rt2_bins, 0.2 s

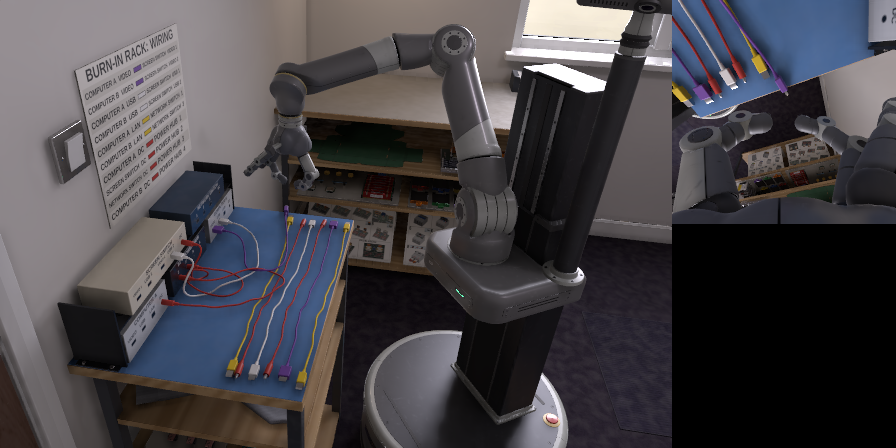R 409 -383 79, 1 -2 -100, 57 -82 2, 27, tips 0 -27 158, 30 124 157, 0 24 160, -30 124 157. Base. Camera 811 856 756, -34 -78 -52, -92 38 3

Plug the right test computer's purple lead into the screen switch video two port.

0 128 127 127 130 129 185 209 128 128 128 128 128 128 128 128 128 128 128 128 128 128 128
